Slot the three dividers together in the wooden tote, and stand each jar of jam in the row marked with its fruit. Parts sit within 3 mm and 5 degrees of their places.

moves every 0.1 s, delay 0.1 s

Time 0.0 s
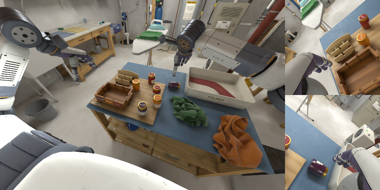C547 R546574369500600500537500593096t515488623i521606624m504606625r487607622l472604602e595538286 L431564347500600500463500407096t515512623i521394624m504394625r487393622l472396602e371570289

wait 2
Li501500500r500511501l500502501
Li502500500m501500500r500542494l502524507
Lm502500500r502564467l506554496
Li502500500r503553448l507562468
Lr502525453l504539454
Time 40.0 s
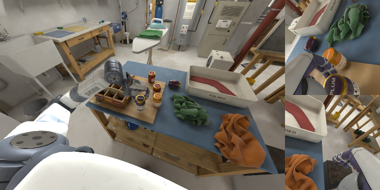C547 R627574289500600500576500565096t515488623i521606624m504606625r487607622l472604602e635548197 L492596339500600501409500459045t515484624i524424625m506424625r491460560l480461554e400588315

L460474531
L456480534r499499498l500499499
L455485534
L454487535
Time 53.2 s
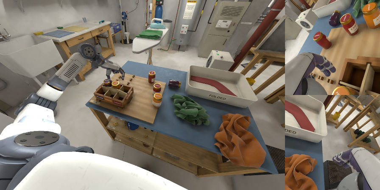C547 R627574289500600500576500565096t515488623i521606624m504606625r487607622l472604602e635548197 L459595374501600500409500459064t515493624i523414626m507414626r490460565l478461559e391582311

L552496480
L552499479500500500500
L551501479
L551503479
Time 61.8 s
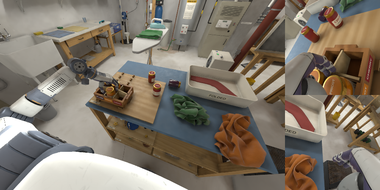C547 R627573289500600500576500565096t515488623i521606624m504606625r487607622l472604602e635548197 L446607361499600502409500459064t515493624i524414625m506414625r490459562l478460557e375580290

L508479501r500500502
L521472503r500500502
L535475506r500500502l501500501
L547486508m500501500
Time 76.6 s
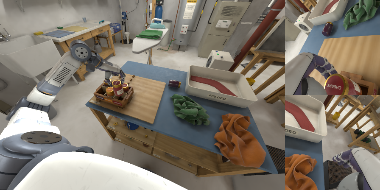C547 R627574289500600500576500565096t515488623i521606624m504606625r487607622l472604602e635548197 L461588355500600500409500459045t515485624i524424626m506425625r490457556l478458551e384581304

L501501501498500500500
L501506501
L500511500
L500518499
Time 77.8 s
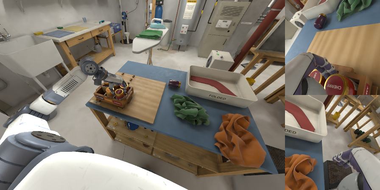C547 R627574289500600500576500565096t515488623i521606624m504606625r487607622l472604602e635548197 L461607356499600499409499459045t515485624i524424626m506425625r490457556l478458551e382587297

L500502500t501476495m501512497
hold
hold
hold
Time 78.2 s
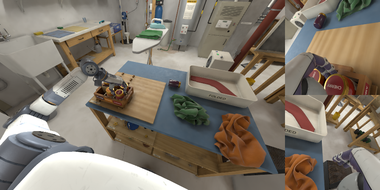C547 R627574289500600500576500565096t515488623i521606624m504606625r487607622l472604602e635548197 L461607356500600499409499459047t514486624i524424626m507425626r490457556l478458551e382587297

Lt500488498i499506499m500506499
Lt501500500i499500500m499500500
Lt500502500i500498500m500498500
Lt500504500i500496500m500496500
L500500500t500508500i500490500m500489500r500501502l500501501
Lr500502506l501503503
Lt500503500i500494500m500494500r500502506l501502506
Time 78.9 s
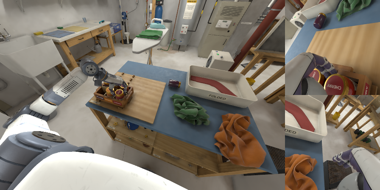C547 R627574289500600500576500565096t515488623i521606624m504606625r487607622l472604602e635548197 L461607356500600499409499459059t514491624i524417626m506417626r490458557l478458551e382587297

Lr500502504l500501503
Lr500500505l500500502
L500495500t500506500i500494500m500494500r500500504l500500502
L500488500
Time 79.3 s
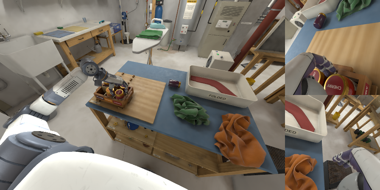C547 R627574289500600500576500565096t515488623i521606624m504606625r487607622l472604602e635548197 L461607356500600499409499459064t514493624i524414626m506414626r490460563l478460555e382587297

L505478502
L514468505500499500500r500500501l500500502
L527470511500496500500
L539486517500492500500
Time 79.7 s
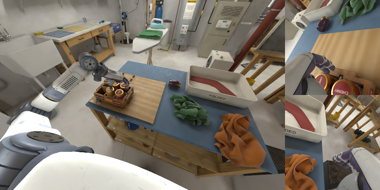C547 R627574289500600500576500565096t515488623i521606624m504606625r487607622l472604602e635548197 L465597357500600499409499458076t514499624i524408626m506408626r490460566l478460558e388586306

L548501521500488500500
L550509521500487500500
L549513521501487500500l501501501
L550514521501486500500
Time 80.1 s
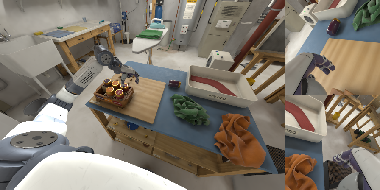C547 R627574289500600500576500565096t515488623i521606624m504606625r487607622l472604602e635548197 L484597365500600498417499444076t514499624i524408626m506408626r490460566l478460559e406591318

L550513521501486499500
L550513521501486499500
L549513521501486500500
L550512521501486500500
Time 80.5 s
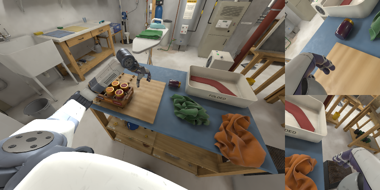C547 R627574289500600500576500565096t515488623i521606624m504606625r487607622l472604602e635548197 L508603375500600499432499427076t514499624i524408626m506408626r490460566l479461560e426594326

L551512522501486500500
L550512522501486500500
L550511522501486499500
L550510522501486499500
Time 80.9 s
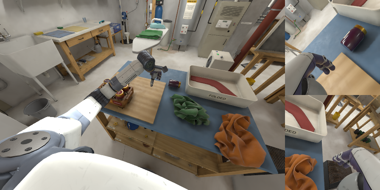C547 R627574289500600500576500565096t515488623i521606624m504606625r487607622l472604602e635548197 L526607383500600499446499416076t514499624i524408626m506408626r490460566l479461560e448593329

L551510522500486500500
L551509522500487500500
L551508521501489500500
L548507520501492499500
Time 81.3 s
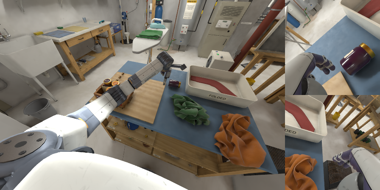C547 R627574289500600500576500565096t515488623i521606624m504606625r487607622l472604602e635548197 L547610392500600498462499407076t514499624i524408626m506408626r490460566l479461560e472585329

L540506517501495499500e545468495
L528505512e531471497
L516503508e518480497
L506503504e508492499
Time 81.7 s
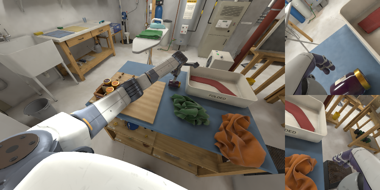C547 R627574289500600500576500565096t515488623i521606624m504606625r487607622l472604602e635548197 L562611398501600499468500405076t514499624i524408626m506408626r490460566l479461560e487573327

hold
hold
hold
L500509500500499501500
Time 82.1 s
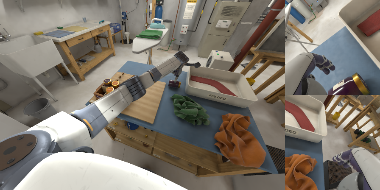C547 R627574289500600500576500565096t515488623i521606624m504606625r487607622l472604602e635548197 L563612399501600500468500405076t514499624i524408626m506408626r490460566l479461560e487573327

L499517500e499501500
L500525500e498502500
L499527501e498503500
L500525500e499504498
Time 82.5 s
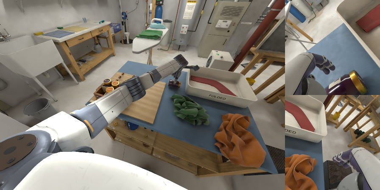C547 R627574289500600500576500565096t515488623i521606624m504606625r487607622l472604602e635548197 L563619399500600500469500405076t514499624i524408626m506408626r490460566l479461560e487573327

L499520500e500502500
L500512500
hold
hold
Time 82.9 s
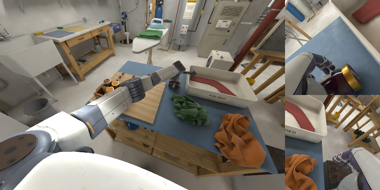C547 R627574289500600500576500565096t515488623i521606624m504606625r487607622l472604602e635548197 L563626399500600500469500405076t514499624i524408626m506408626r490460566l479461560e488574327

hold
Lt501495500i500503500m500505500
hold
Li500503500m500505500
Lt500495500i500504500m500505500
